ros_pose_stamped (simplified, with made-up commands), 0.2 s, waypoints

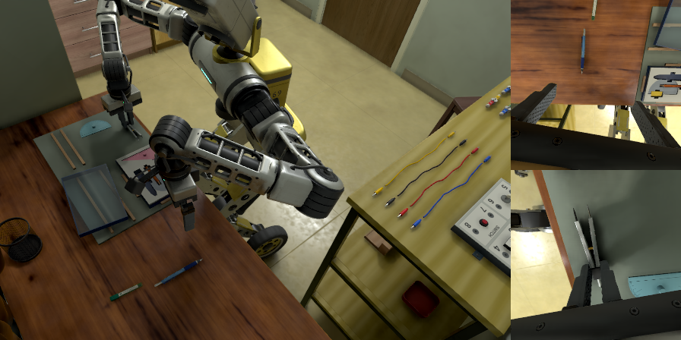R 330 -165 700, 0 0 -100, 97 25 0, 14. L 326 345 904, 0 0 -100, 0 -100 0, 110. Base. Camera 444 792 1586, -36 -53 -77, -88 47 9
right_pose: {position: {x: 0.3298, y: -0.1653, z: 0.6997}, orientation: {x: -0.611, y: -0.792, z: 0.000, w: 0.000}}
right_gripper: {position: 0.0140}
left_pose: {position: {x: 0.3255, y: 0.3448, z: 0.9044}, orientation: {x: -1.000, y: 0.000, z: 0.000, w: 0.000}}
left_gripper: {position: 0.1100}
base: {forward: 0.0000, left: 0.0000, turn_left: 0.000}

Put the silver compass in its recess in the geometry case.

right_pose: {position: {x: 0.3306, y: -0.1613, z: 0.7197}, orientation: {x: -0.594, y: -0.805, z: 0.000, w: 0.000}}
right_gripper: {position: 0.0089}
left_pose: {position: {x: 0.3254, y: 0.3448, z: 0.9045}, orientation: {x: -1.000, y: 0.000, z: 0.000, w: 0.000}}
